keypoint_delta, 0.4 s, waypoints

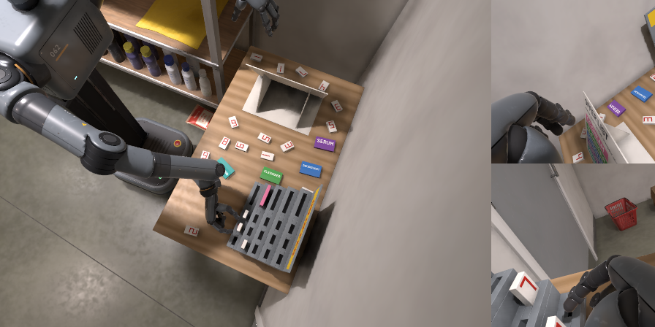R -47 1088 128, 78 50 -37, -52 19 -83, 21, tips 15 21 124, 26 71 125, 6 45 64, -14 43 56. L 23 715 671, 0 100 0, -93 0 37, 96, tips 17 13 122, 29 -106 123, 6 -107 125, -18 -107 121. Base. Camera 1145, 0 95 31, 100 0 0

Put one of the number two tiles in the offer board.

R485449525506493507502498500t501499500i500501500m500499510r500497509 L499500500 B500500500
